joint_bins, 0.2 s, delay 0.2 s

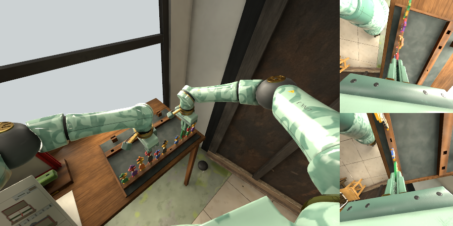R joints 83 35 -108 76 -114 77 -91, 513 -237 148, 1 0 -100, 92 39 0, 4. L joints 81 4 -103 80 107 -89 37, 426 -29 175, 0 0 -100, 92 38 0, 4. Torso joints 487. Base. Camera 105 -25 689, 69 -22 -69, -31 -95 0

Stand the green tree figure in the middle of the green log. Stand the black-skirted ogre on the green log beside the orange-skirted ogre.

147 133 129 140 132 146 125 0 147 131 134 136 150 115 135 0 128 128 128 128
